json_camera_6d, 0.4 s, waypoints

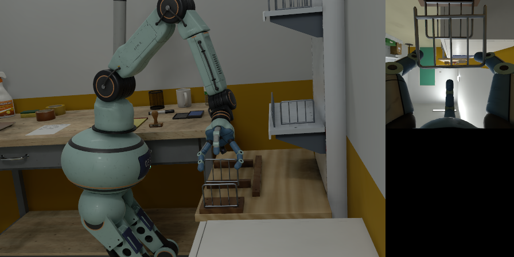R 75 92 1399, -9 71 -70, 77 -39 -50, 92, tips 0 -64 146, 50 31 145, -33 19 145. Base. Camera 1337, -9 -97 -23
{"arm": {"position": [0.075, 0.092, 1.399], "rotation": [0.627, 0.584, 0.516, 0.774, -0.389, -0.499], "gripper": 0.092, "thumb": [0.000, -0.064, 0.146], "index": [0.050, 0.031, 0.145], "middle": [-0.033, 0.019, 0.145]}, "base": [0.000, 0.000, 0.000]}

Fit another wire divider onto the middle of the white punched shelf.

{"arm": {"position": [0.093, 0.002, 1.452], "rotation": [0.615, 0.650, 0.446, 0.782, -0.427, -0.455], "gripper": 0.076, "thumb": [-0.001, -0.051, 0.147], "index": [0.040, 0.015, 0.146], "middle": [-0.033, 0.019, 0.145]}, "base": [0.000, 0.000, 0.000]}
